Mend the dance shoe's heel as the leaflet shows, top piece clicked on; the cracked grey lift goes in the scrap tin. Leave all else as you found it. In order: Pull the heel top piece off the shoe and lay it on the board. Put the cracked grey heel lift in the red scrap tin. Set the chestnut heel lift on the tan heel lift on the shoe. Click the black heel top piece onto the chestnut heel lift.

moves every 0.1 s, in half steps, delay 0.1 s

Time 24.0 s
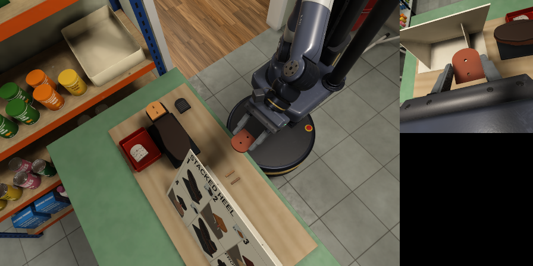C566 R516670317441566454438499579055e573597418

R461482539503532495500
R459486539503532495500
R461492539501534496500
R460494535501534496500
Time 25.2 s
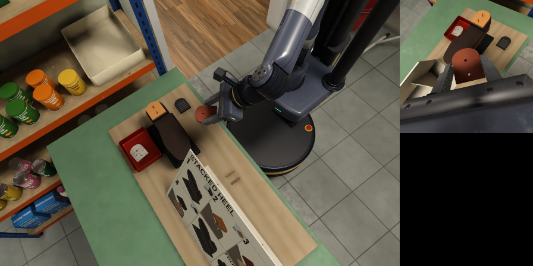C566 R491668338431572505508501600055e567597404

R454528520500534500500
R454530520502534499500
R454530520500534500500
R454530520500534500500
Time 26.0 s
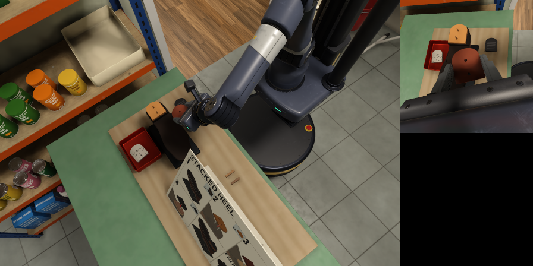C566 R469682347446573542560499580055e548604383

R460528518501532502500
R461526518501530502500
R469520514501524502500
R480514510500516500500
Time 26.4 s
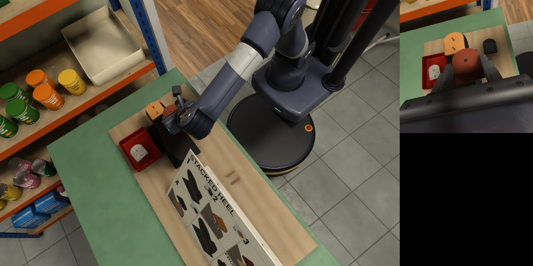C566 R460688351457572554578500562055e537611375

R492506507498508501500
hold
hold
hold
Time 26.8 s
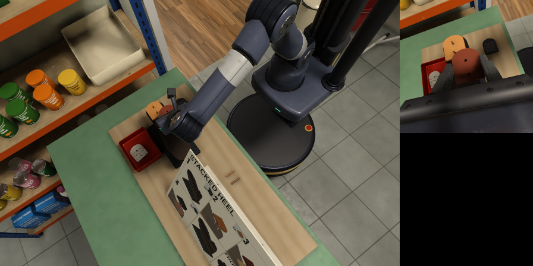C566 R457690352461572557583500556055e534614373

hold
R502498499
hold
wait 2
R482500516
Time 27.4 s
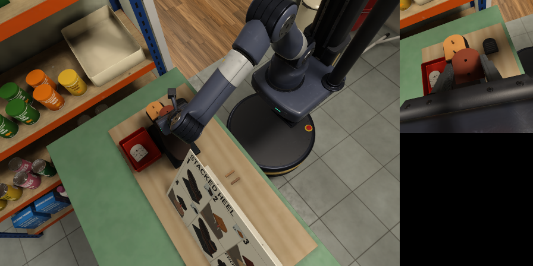C566 R457690352461572557583500556055e534614373

R460500528
R441500540500502500500
R435502547
R447512539
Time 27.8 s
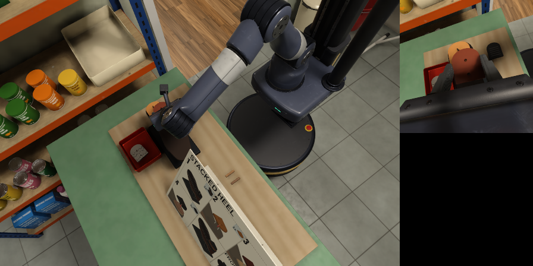C566 R451690355461572557583500556055e530616375

R466520525
R487518512
R497512505
R501508502
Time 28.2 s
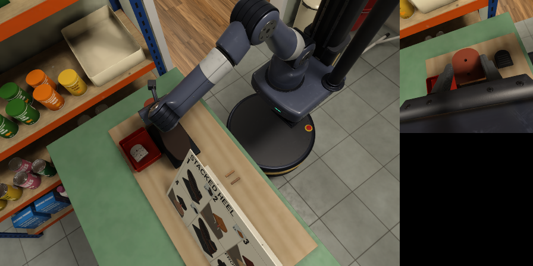C566 R441694362462572557583500555055e525618376

R502510501
R502514501
R502520501
R502526501
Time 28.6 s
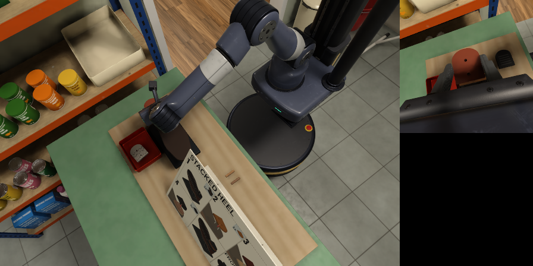C566 R441695362461572558583501555055e524618375

R502530501
hold
hold
R502512501
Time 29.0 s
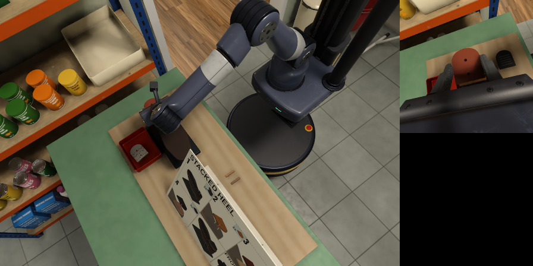C566 R441695362460571558583502556055e524619375

R502496501
R504492501499500498500
R504492499503500503500
R504502499
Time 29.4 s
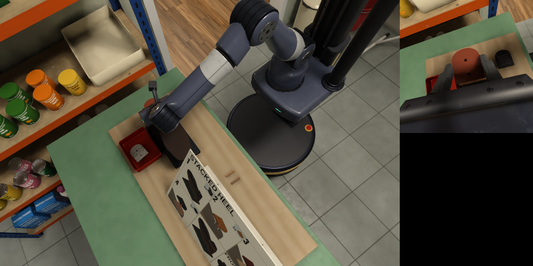C566 R441695362461572558583500556055e525618375

R502512499
R502514501
R502512501
R501512502
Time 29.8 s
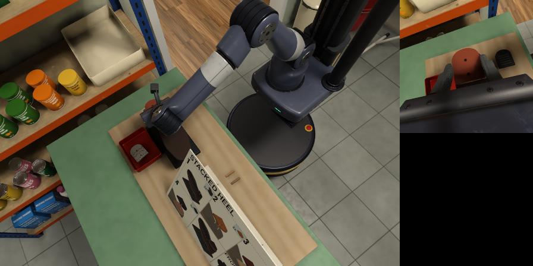C566 R441696362460570559583501556055e525619374

R501512502
hold
hold
hold
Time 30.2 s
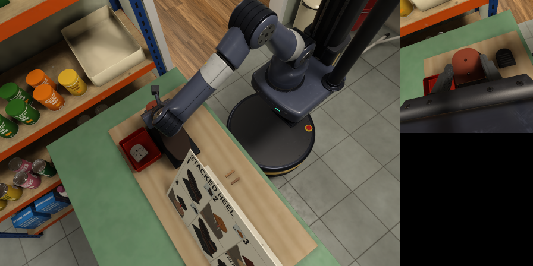C566 R441698362460570559583501556055e524620374

R501498502500500500512
hold
hold
hold
R502496501500500500508
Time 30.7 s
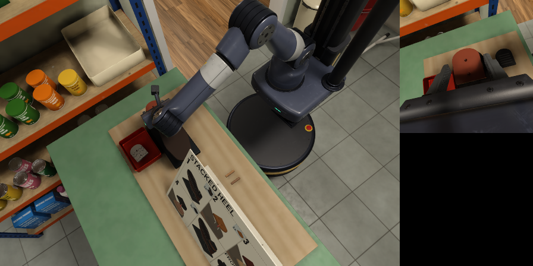C566 R441698362460570559583500556067e524620374

R504480499
R508464498500498500503
R512466505501492502500
R514476512499486502500
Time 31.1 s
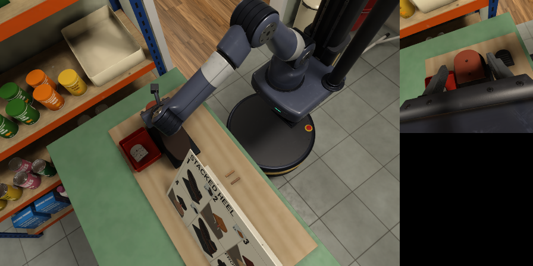C566 R442696361460570559583500556078e525618375

R521484523500478500500
R526488530500470500503
R528492531500466500500
R529494533500464500500
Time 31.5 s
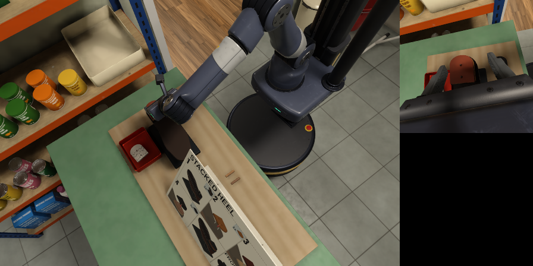C566 R446691365450570551572501569081e534610382

R528494531499464498500
R528494531498464499503
R526500530498464499500
R523506529499464498500
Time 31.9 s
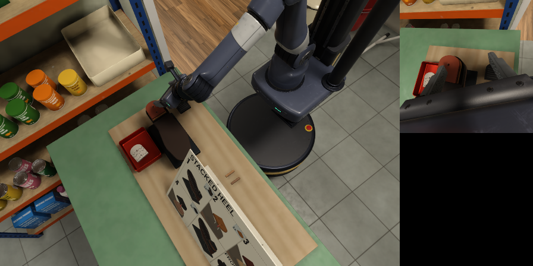C566 R451690371440570538554501584084e545603393

R522512525499464498500
R519516522498464499500
R516522520497464497500
R514528519499464496503
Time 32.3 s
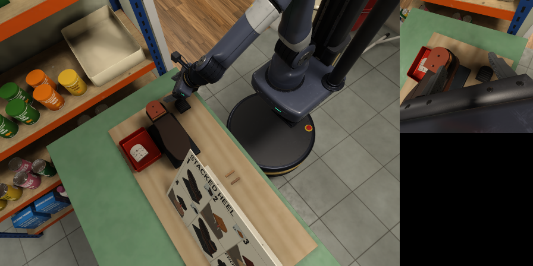C566 R457693377432571516525501597084e554599401

R511532517499464498500
R511536516498464501500
R510540514498464501500
R510542514498464501500
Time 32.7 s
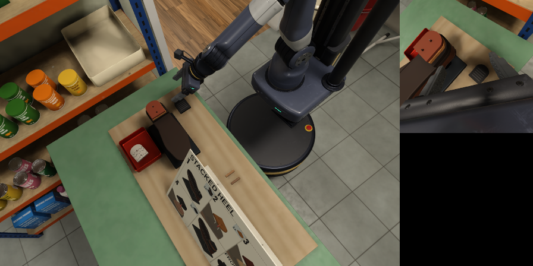C566 R459698380431572499501502600087e556598405

R508544512499466502500
R506546513499468504500
R505550511500468506500
R505552511500468506500
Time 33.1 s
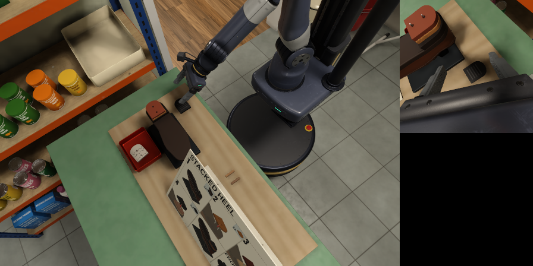C566 R461709383434571478471503596087e549600407

R505550509500468508500
R505546509498472509500
R502536508500480506500
R502526506499486504500
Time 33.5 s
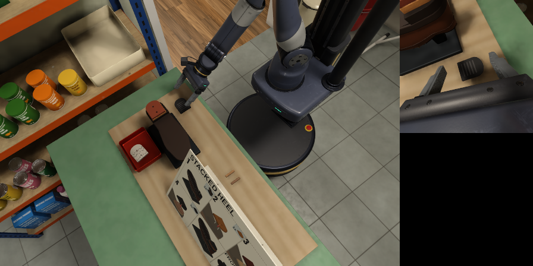C566 R462719385436568464452501588087e535604409

R502512501499492502500
hold
hold
hold
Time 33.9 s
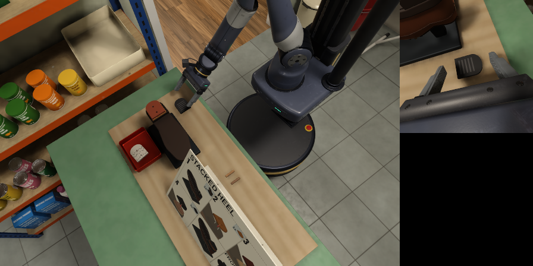C566 R463724386438566458444500583087e530607411

R494512495
R487526491502500499495
R485534490
R488536493500500500496
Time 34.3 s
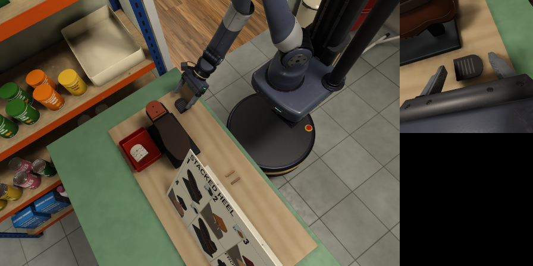C566 R461728384438566458444500583082e526609410

R493530496
R498520499
hold
hold
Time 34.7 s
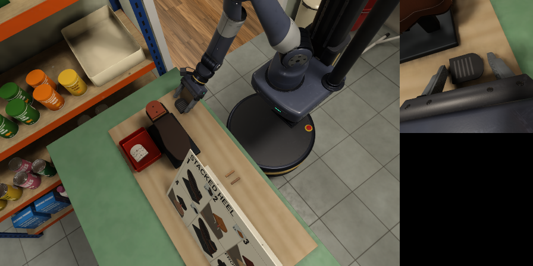C566 R459733384438566458444500583080e519613409

hold
R502500499500500500460
R500500500500500500460
R500500500500500500460
R501500502500502500460
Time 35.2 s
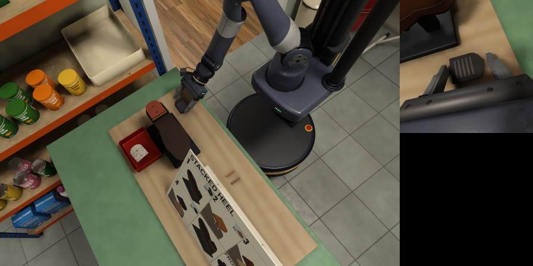C566 R459733383438566458444500583071e518613409

hold
R502500501500500500500
hold
hold
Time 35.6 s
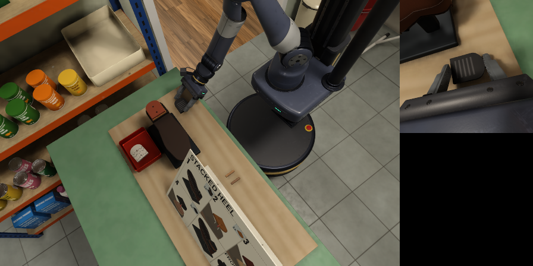C566 R459733384438566458444500583065e518613409

hold
R500482500
R499460498
R500438494499498498500
R497422490497498497500
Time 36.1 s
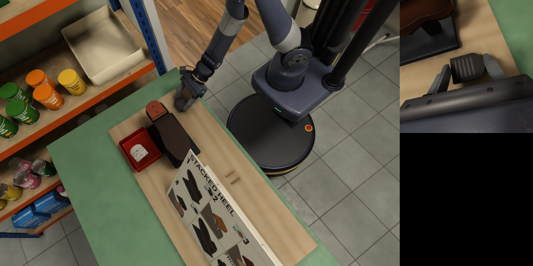C566 R459729383438566458444500583065e523611409

R494412487498498499500
R492408481
R493410475501500502500
R491412471499500504500
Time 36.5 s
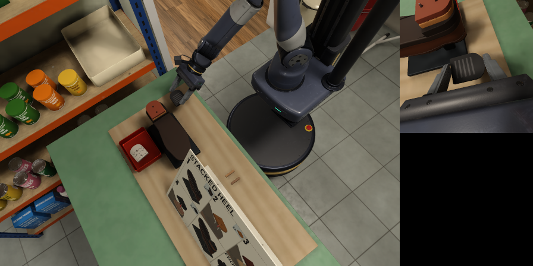C566 R458711380439566457443501582065e540602409

R489418470499500504500
R488430468
R489450470502500499500
R491466478503500497500
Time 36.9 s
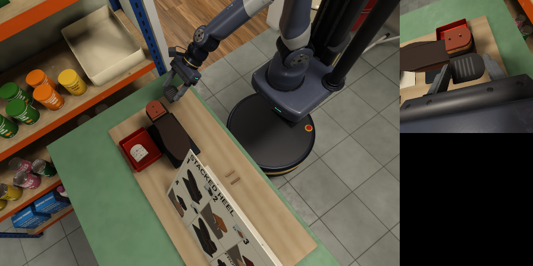C566 R456694374437565457443500582065e553598409

R495486489
hold
R500500500
hold
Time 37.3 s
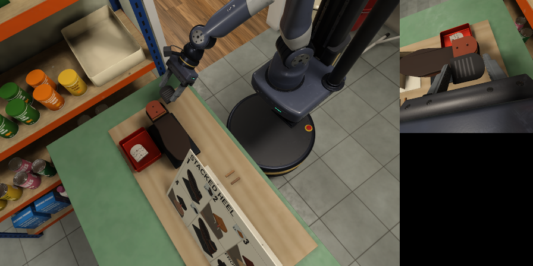C566 R454689371438566458443499582065e555598408

R498500499
R484500488
R468500476
R450502465499500498500
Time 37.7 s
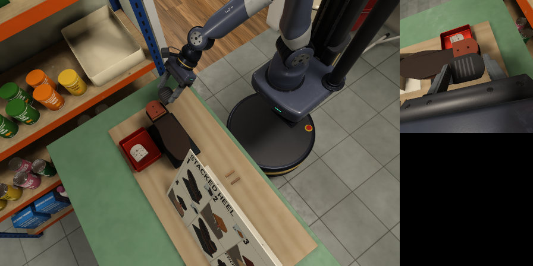C566 R453689369438566458443499582065e554598408

R440504459
R453510468
R473516481
R489514493
